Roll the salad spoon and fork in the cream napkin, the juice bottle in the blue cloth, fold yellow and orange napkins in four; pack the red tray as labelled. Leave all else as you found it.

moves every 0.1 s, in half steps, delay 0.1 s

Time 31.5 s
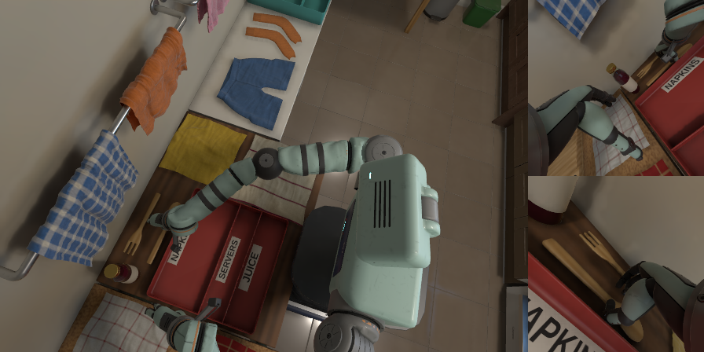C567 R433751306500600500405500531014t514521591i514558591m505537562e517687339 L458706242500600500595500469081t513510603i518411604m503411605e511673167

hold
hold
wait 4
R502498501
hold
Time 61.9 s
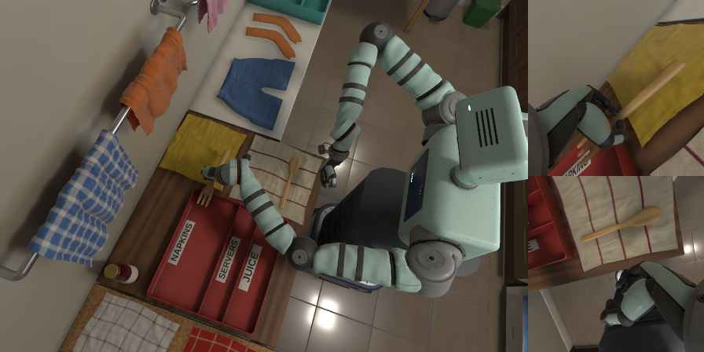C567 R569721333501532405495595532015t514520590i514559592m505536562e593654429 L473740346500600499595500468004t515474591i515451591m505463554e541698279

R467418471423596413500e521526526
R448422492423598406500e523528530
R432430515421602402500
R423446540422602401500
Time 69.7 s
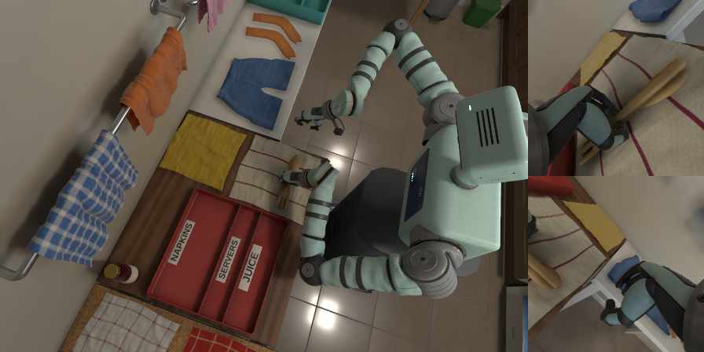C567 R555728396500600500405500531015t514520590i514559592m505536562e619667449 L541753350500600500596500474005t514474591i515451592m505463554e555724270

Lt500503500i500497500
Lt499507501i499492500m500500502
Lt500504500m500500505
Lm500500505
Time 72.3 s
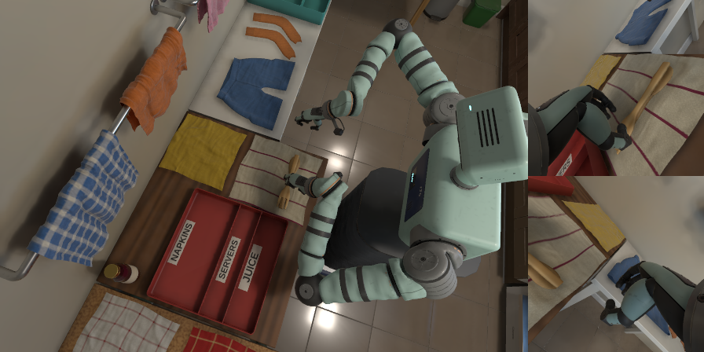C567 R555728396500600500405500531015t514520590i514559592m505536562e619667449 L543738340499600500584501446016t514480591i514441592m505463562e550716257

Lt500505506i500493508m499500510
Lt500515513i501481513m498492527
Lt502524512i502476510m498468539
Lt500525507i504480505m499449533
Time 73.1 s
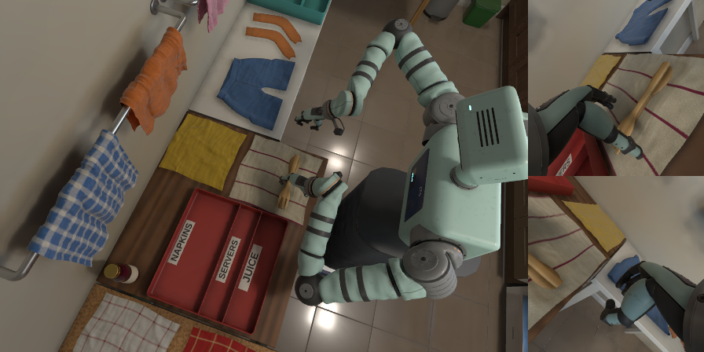C567 R555728396500600500405500531015t514520590i514559592m505536562e619667449 L543738340499600500584501446081t513509604i518412605m504416606e550716257

Rt500499501i500501502
Rt500495507i499507508m500501510
Rt500484513i500518513m499508527
Rt500475513i502524511m498532540
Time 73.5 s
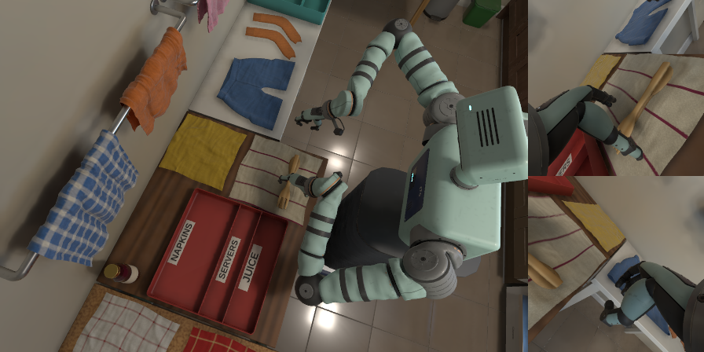C567 R555728396500600500405500531020t514517594i514563597m505536568e619667449 L543738340499600500584501446081t513510603i518412605m503411605e550716257

Rt501474506i504520505m499550532
Rt498484500m500539517
Rt498493498i502505498m500525502
Rm500512499
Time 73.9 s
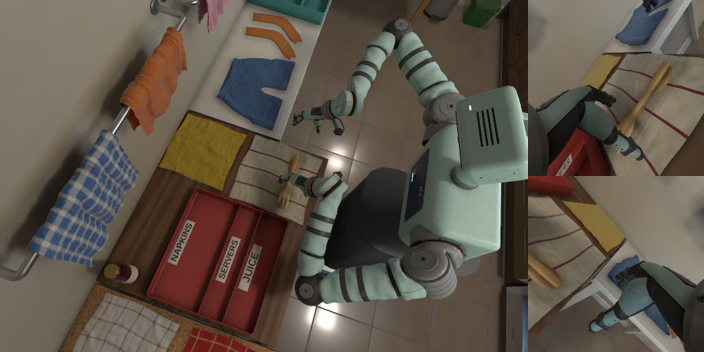C567 R555728396500600500405500531080t514491604i517587605m504580606e619667449 L543738340499600500584501446081t513510603i518412605m503411605e550716257

hold
R504498493500494500500t500509501i501496500m500493500 L503496495500506500500t500496501i500505501m500505500
R510498481500480500500t500515501i501491500m500487500 L508496488500518500500t500490501i500511501m500510500
R515500469500468500500t500515501i500491500m500487501 L508498484500526500500t500487501i500511500m500512500
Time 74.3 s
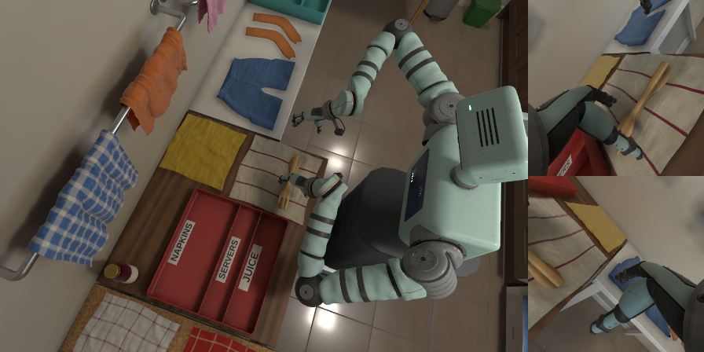C567 R555728395500600500404500527077t513494604i518583606m504584605e619667449 L544738340499600500582500443081t513508604i517416606m503413605e550716257

R516502468500464500500t500513500i500494499m500488500 L509498482500528500500t499487500m500512500
R515504469500466500500t500506500i500493499m500488500 L509496482500528500500t499489500i500507499m500512500
R514504471500466500500t500506500i500490500m500495500 L508498484500528500500t500489500i500510500m500512500
R516506472500464500500t500505500i500491500m500495500 L508498484501526498500t500491500i500507500m500503500
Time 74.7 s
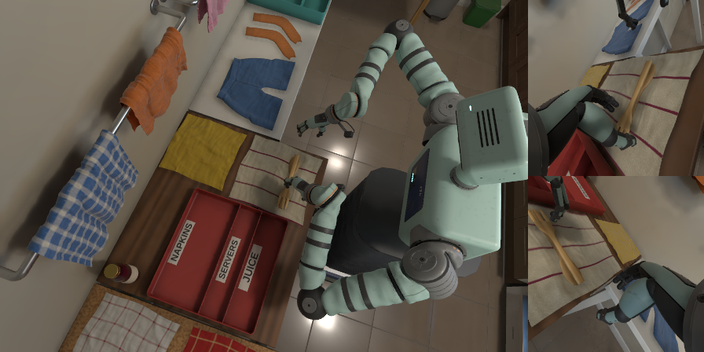C567 R558729388500600500400500500050t513508604i518573606m504569605e621668450 L546738336499600500568500426053t512493605i517427605m503428605e550715249

R515506474500464500500t500510500i500498500 L508498484501526498500t500499500i500501500m500501500
R512506474500466500500t500501500i500499500m500498500 L510500485500528500500t500498500i500503500m500502500
R512508474500466500500t500504500i500495500m500498500 L509500487500528500500t501488498i500509499m500507499
R514510476498466499500t500498500i500498500m500499500 L509500487500528500500t500499500i500501500m500502500
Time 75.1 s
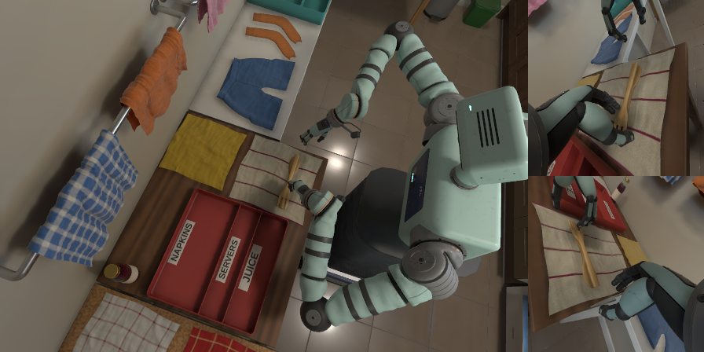C567 R561731382500600501404500473040t513514605i518567606m504566605e622670450 L547738333500600500550500414043t513488605i517433605m503432605e552713242

R513510477498466499500 L509500487500528500500t500493499i500505499m500503499
R512510479500466500500 L509498487500528500500t500505500i500497500m500499500
R512510479500466500500 L508500488500528500500
R510510478500464500500 L508502488500526500500
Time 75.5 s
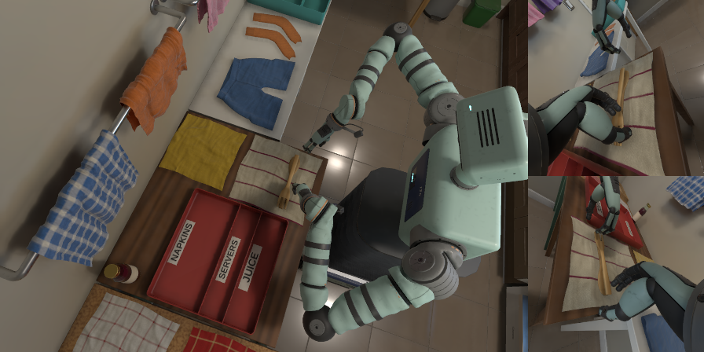C567 R563734377500600501414500449039t513513605i518565606m504565605e621671450 L549739330499600500530500405035t513483604i517437605m503435605e553711236

R509512479500464500500 L508500488500526500500
R510512481500466500500 L505500489500528500500
R509512482500466500500 L507502490500528500500
R509512482500466500500 L508502491500528500500e503500495
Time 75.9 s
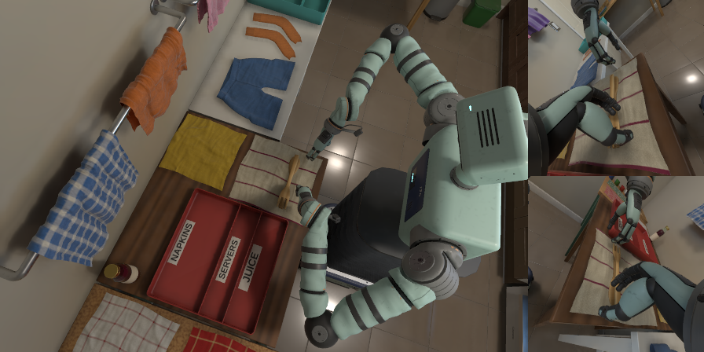C567 R565737373500600501431500427040t513513605i518565606m504565605e619672449 L550740328500600500510501400039t513486604i517435605m503435605e554709233

R508512484500468500500 L507502490498526499500e501502498
R508514484500472500500 L507504490498524499500
R507516486500476500500 L507510493500522500500
R507518486500478500500 L507514493500520500500
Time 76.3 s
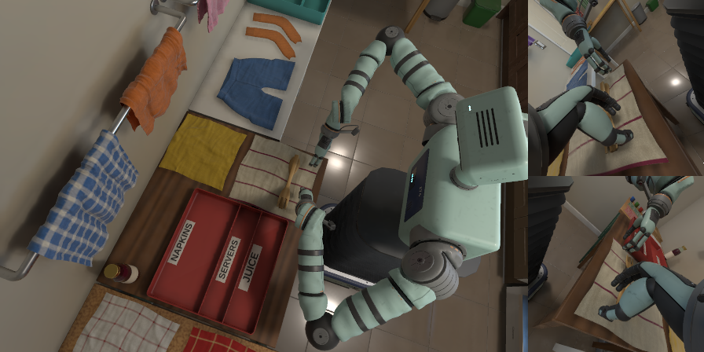C567 R567741370500600501450500413040t513513605i518565606m504565605e616673448 L551741326500600500490500401039t513487604i517435605m503435605e554709232

R508520488500480500500 L507518493500520500500
R508522488500480500500 L507522493500520500500
R505522489500480500500 L507522493500520500500
R504516491500484500500 L506518494500516500500
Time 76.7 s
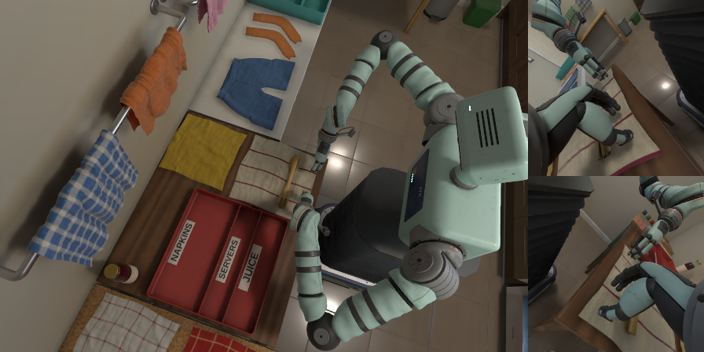C567 R568746367500600500465500406040t513513605i518565606m504565605e613676446 L552746324500600500474500403039t513487604i517435605m503435605e556711231

R503506495
R504500498
hold
hold
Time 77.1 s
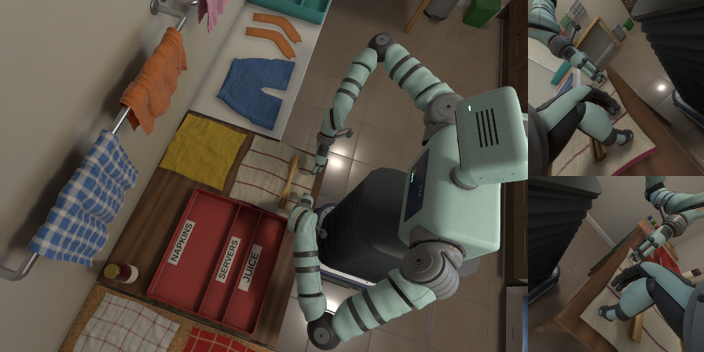C567 R568748366500600500469500405040t513513605i518565606m504565605e611678445 L553748324500600500469500405039t513487604i517435605m503435605e556712231

hold
hold
R502498501
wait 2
R503502499 L502502501
R503508499 L502508501
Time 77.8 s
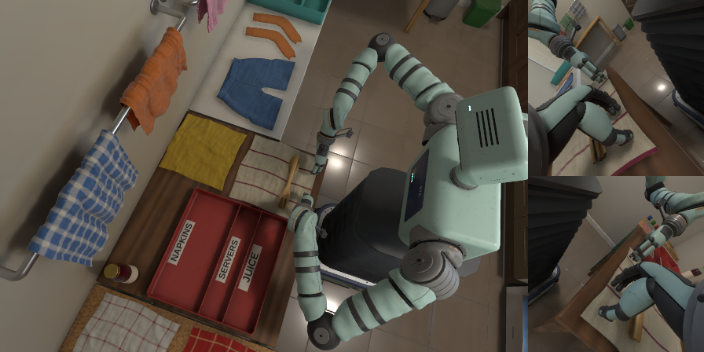C567 R568748366500600500469500405040t513513605i518565606m504565605e611678445 L553748324500600500469500405039t513487604i517435605m503435605e556712231

R501508498 L501508498
R501508498 L501508498
hold
hold
